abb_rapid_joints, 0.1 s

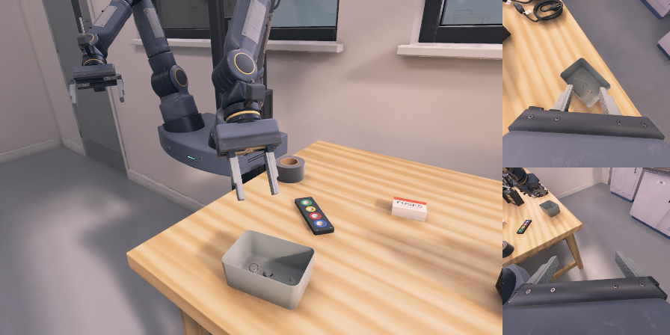R joints -20 5 -9 126 57 32 78, 399 -28 236, 36 76 -55, 90 -44 -2, 110. L joints 20 6 -19 110 117 -26 68, 381 568 158, 31 53 -79, 86 -50 0, 50. Torso joints 464. Camera 722 901 430, -63 -64 -43, -70 71 -4
T_ROB_R: MoveAbsJ [-20.5,4.6,-9.2,126.2,57.5,32.4,78.2], vmax, fine, tool0;
T_ROB_R: g_MoveTo 110.0;
T_ROB_L: MoveAbsJ [19.8,6.4,-18.9,110.2,116.7,-25.7,68.3], vmax, fine, tool0;
T_ROB_L: g_MoveTo 50.1;
Set_torso [463.9];

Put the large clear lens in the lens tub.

Stop;
